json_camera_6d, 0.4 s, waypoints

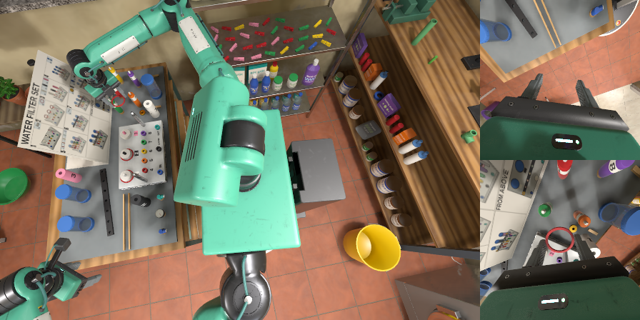R -529 -260 918, 1 30 95, 67 -71 21, 58. L -462 337 639, 2 32 95, 91 40 -15, 69. Base. Camera 1836, -1 -31 -95
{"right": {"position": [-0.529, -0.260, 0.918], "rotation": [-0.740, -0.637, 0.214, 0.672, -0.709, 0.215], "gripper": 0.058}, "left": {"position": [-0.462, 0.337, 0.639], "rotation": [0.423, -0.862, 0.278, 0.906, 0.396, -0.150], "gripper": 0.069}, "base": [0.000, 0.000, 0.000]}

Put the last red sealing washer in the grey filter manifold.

{"right": {"position": [-0.526, -0.146, 0.930], "rotation": [-0.814, -0.549, 0.189, 0.581, -0.778, 0.240], "gripper": 0.053}, "left": {"position": [-0.462, 0.338, 0.639], "rotation": [0.423, -0.863, 0.278, 0.906, 0.396, -0.149], "gripper": 0.069}, "base": [0.000, 0.000, 0.000]}
